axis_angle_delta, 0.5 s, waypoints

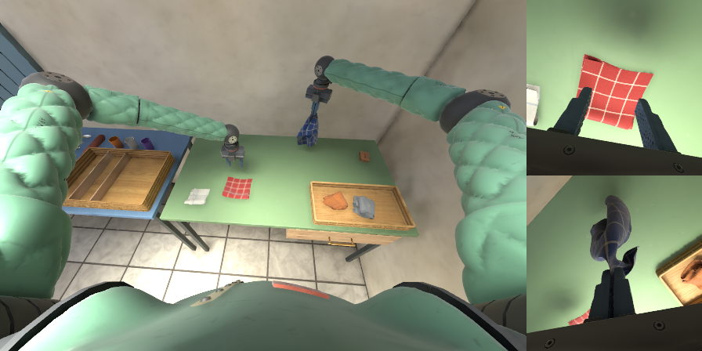R 958 -263 1143, 0 0 -100, -51 -86 0, 2. L 769 151 944, 0 0 -100, -5 -100 0, 55. Base. Head 0 52. Camera 145 -1 1667, 61 0 -80, 0 -100 0

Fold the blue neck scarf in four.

right position: 0.8 6.0 -1.5; rotation: -0.01 -0.01 -1.00 11.5; gripper: 0.0
left position: 0.0 0.0 0.0
base: 0.0 0.0 0.0
head: 0.1 0.0
